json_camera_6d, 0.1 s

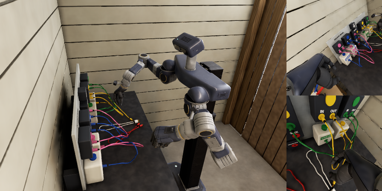R -183 57 1524, 5 98 19, -70 -10 70, 24, tips 15 28 124, 23 66 126, 6 66 125, -10 40 66, -21 39 59. L 67 204 854, -20 72 67, 95 31 -5, 12, tips 15 -28 124, 16 -66 125, 6 -44 75, -10 -40 66, -21 -39 59. Base. Camera 1014, 2 -86 -51
{"right": {"position": [-0.183, 0.057, 1.524], "rotation": [-0.708, 0.171, -0.685, -0.704, -0.103, 0.703], "gripper": 0.024, "thumb": [0.015, 0.028, 0.124], "index": [0.023, 0.066, 0.126], "middle": [0.006, 0.066, 0.125], "ring": [-0.010, 0.040, 0.066], "little": [-0.021, 0.039, 0.059]}, "left": {"position": [0.067, 0.204, 0.854], "rotation": [0.242, -0.627, 0.740, 0.950, 0.307, -0.050], "gripper": 0.012, "thumb": [0.015, -0.028, 0.124], "index": [0.016, -0.066, 0.125], "middle": [0.006, -0.044, 0.075], "ring": [-0.010, -0.040, 0.066], "little": [-0.021, -0.039, 0.059]}, "base": [0.000, 0.000, 0.000]}

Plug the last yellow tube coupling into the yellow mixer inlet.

{"right": {"position": [-0.178, 0.063, 1.541], "rotation": [-0.598, 0.232, -0.767, -0.797, -0.074, 0.599], "gripper": 0.024, "thumb": [0.015, 0.027, 0.124], "index": [0.023, 0.067, 0.126], "middle": [0.006, 0.066, 0.125], "ring": [-0.010, 0.041, 0.066], "little": [-0.021, 0.039, 0.059]}, "left": {"position": [0.067, 0.205, 0.854], "rotation": [0.242, -0.626, 0.742, 0.950, 0.307, -0.051], "gripper": 0.012, "thumb": [0.015, -0.028, 0.124], "index": [0.015, -0.066, 0.125], "middle": [0.006, -0.044, 0.075], "ring": [-0.010, -0.040, 0.066], "little": [-0.021, -0.039, 0.059]}, "base": [0.000, 0.000, 0.000]}
